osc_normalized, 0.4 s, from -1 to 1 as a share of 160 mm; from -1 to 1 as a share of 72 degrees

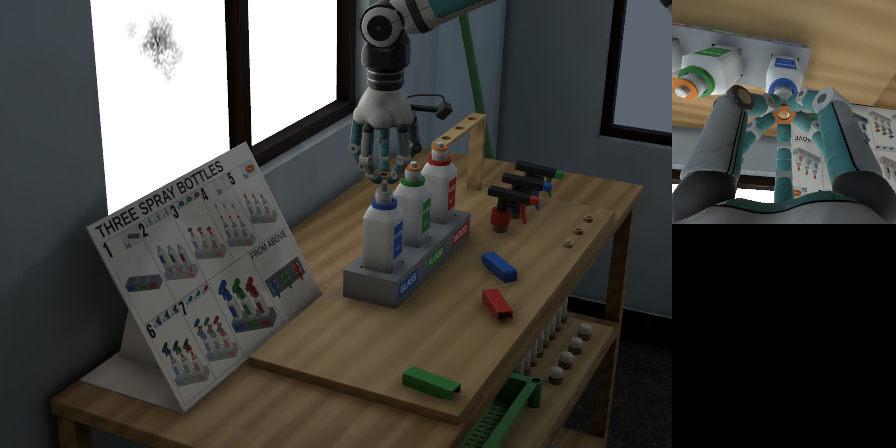R 676 103 240, -1 -1 -100, 71 71 -1, 22, tips 0 -19 145, 18 -6 145, 11 15 146, -11 16 146, -18 -6 145. Base. Camera -51 1645 882, 43 -81 -40, -88 -47 1

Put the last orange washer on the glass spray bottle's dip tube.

[0.003, 0.010, -0.008, 0.000, 0.000, 0.000, 0.91, 0.000, 0.000, 0.000, 0.000, -0.009, 0.002, 0.000, 0.000, 0.000, 0.006, 0.001, 0.000, 0.000, 0.000, 0.000, 0.000, 0.000, 0.000]
